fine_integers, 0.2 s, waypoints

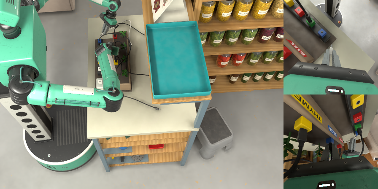R 502 191 124, 31 62 -72, -89 45 0, 11. L 447 387 55, -44 -26 -86, -50 86 0, 11. Base. Camera 512 -987 1649, 6 47 -88, 99 -15 -1
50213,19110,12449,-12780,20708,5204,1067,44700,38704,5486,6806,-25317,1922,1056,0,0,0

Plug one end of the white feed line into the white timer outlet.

50119,19007,12743,-12736,20678,5288,2767,44882,39101,7368,6696,-25414,1934,49,0,-2,-2
